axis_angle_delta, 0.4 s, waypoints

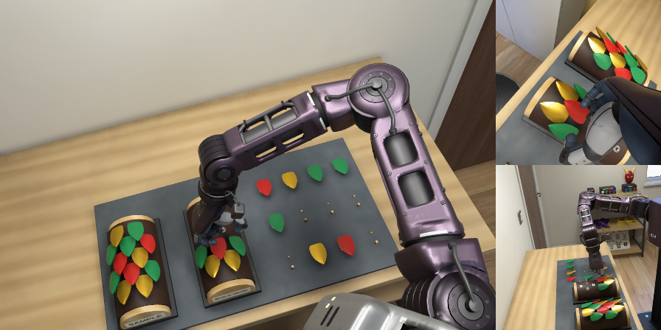R 428 -64 137, -34 -27 -90, 41 82 -40, 26, tips 13 13 90, 14 66 92, 5 37 62, -8 34 54, -18 33 49. Base. Camera 70 112 961, 46 -32 -83, -66 -75 -8

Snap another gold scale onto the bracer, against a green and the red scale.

position: -8.4 -12.5 -5.6; rotation: 0.87 -0.49 0.05 24.7; gripper: 2.7; thumb: 0.0 0.0 0.0; index: 0.0 0.0 0.0; middle: 0.0 0.0 -0.1; ring: 0.0 0.0 0.1; little: 0.1 0.0 0.1
base: 0.0 0.0 0.0
